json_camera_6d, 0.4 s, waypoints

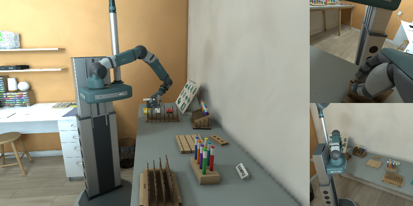R 9 31 1496, 6 97 -24, -100 5 -7, 15, tips 15 32 124, 21 62 126, 4 62 125. Base. Camera 534, -2 -97 -26
{"arm": {"position": [0.009, 0.031, 1.496], "rotation": [0.059, -0.246, -0.968, -0.996, 0.045, -0.072], "gripper": 0.015, "thumb": [0.015, 0.032, 0.124], "index": [0.021, 0.062, 0.126], "middle": [0.004, 0.062, 0.125]}, "base": [0.000, 0.000, 0.000]}

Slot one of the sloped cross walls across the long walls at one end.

{"arm": {"position": [0.009, 0.060, 1.512], "rotation": [0.072, -0.246, -0.967, -0.995, 0.050, -0.087], "gripper": 0.005, "thumb": [0.015, 0.036, 0.124], "index": [0.021, 0.056, 0.126], "middle": [0.004, 0.056, 0.125]}, "base": [0.000, 0.000, 0.000]}
